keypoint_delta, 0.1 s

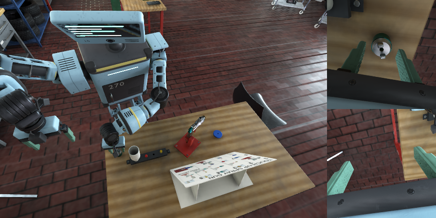R -383 539 263, -1 100 1, 96 0 29, 110. L -237 860 374, -1 100 0, -99 -1 -16, 55. Base. Camera 907, 3 78 62, 100 -3 0

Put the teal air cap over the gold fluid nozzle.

R500500500 L500520500500500500500500500 B500500500
